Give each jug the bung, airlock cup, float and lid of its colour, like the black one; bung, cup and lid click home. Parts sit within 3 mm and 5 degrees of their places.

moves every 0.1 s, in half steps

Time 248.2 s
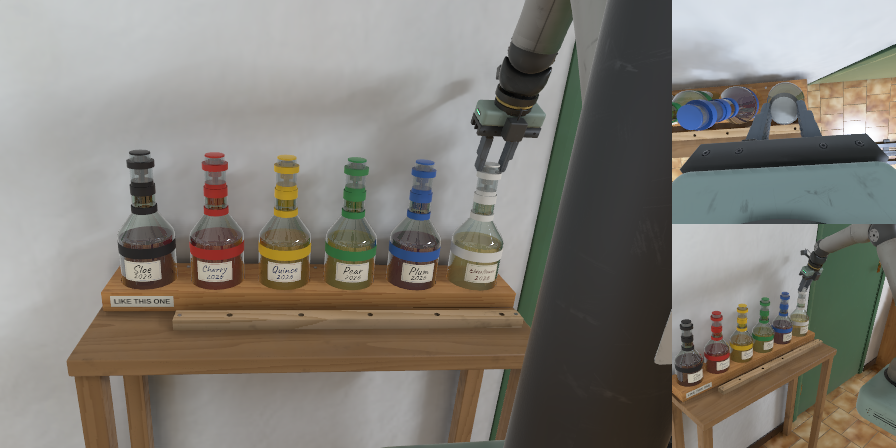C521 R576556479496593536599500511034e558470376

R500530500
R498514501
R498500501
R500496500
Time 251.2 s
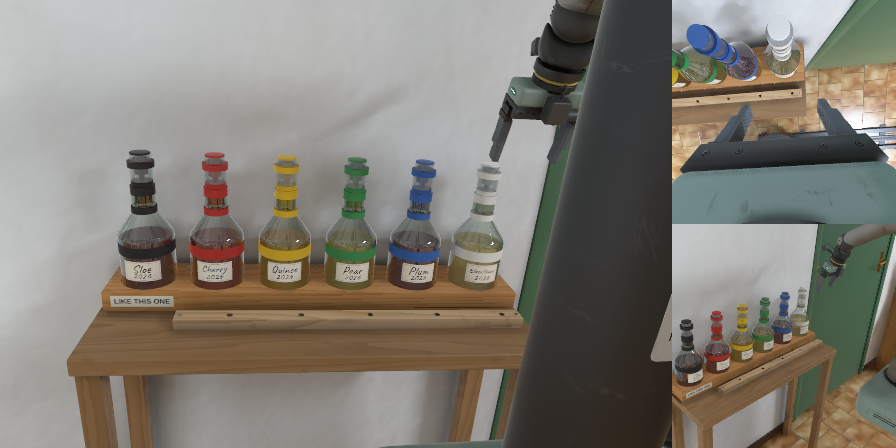C521 R579544450496594534599500511090e560456348

hold
hold
hold
hold
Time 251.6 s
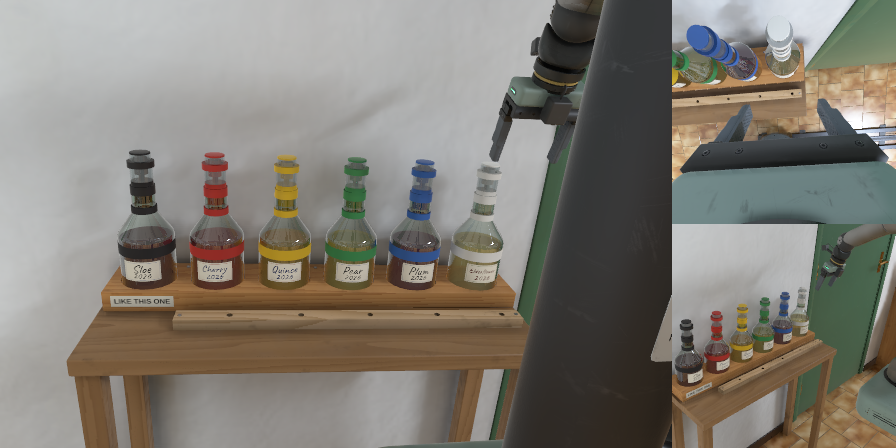C521 R579544450496594534599500511090e560456348

hold
hold
hold
hold
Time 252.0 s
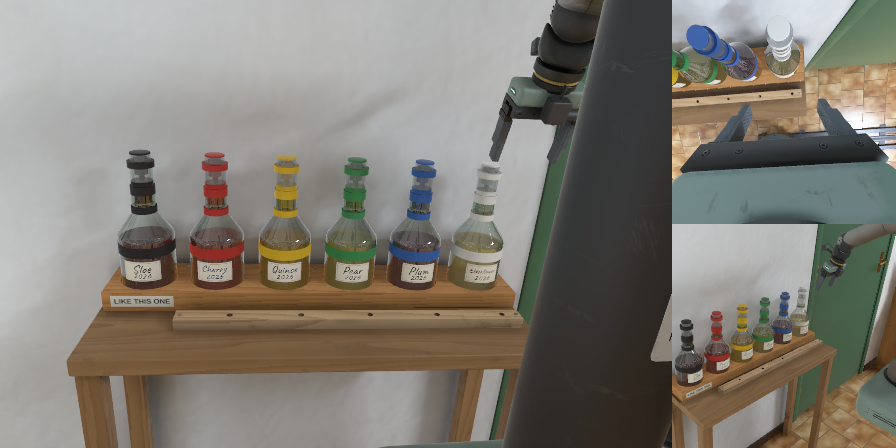C521 R579544450496594534599500511090e560456348

done
